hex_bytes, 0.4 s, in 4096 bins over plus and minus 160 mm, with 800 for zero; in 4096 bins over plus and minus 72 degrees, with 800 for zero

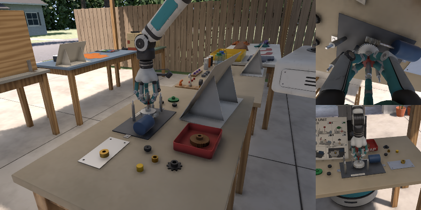R -53 340 912, 0 100 0, -89 0 -45, 25, tips 0 -19 146, 18 -6 145, 12 16 146, -12 18 146, -20 -6 146. Camera 438, -1 37 93, 100 3 0

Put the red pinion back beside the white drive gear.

80680491D800800800EFA800800800800800800800800800800800800800800800
